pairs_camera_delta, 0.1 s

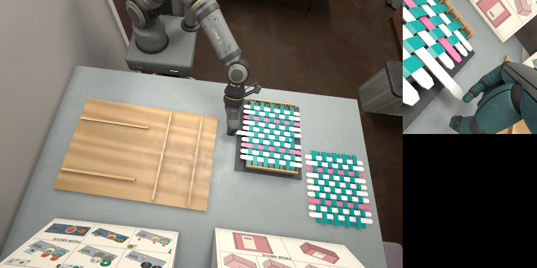R 107 -19 708, -4 33 94, -7 94 -33, 13, tips 13 21 104, 13 57 105, 5 37 62. Base. Camera 690, 5 -33 -94

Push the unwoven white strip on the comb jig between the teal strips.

position x=+4 y=-9 z=+3 rotation rx=+0.1 ry=+0.0 rz=+0.1 grip=+1 thumb thumb_x=+0 thumb_y=+0 thumb_z=+0 index index_x=+0 index_y=+0 index_z=+0 middle middle_x=+0 middle_y=+0 middle_z=-1 | base forward=+0 left=+0 turn_left=+0.0
